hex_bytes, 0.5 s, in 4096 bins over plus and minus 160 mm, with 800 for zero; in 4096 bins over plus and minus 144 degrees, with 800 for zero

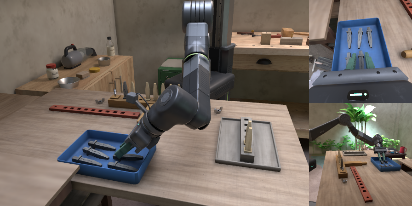R -110 427 626, -68 71 21, 29 0 96, 26. Base. Camera 469, -2 41 91, 100 4 0

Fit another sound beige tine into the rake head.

95E81662C7F777480FA7E800800800
